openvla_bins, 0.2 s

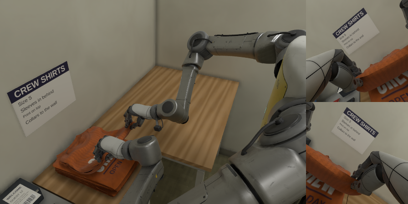R -108 103 1029, -44 62 65, -80 -59 2, 3, tips 16 36 135, 26 54 136, 5 56 136, -11 54 132. L -188 205 879, -44 61 65, 81 59 -1, 3, tips 16 -38 135, 26 -57 136, 10 -58 137, -11 -53 132. Base. Camera 854, 0 -83 -56

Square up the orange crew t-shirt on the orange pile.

126 122 125 129 128 128 0 128 128 128 128 128 128 128 128 128 128 128 128 126 122 125 128 128 129 0 128 128 128 128 128 128 128 128 128 128 128 128 128 128 128
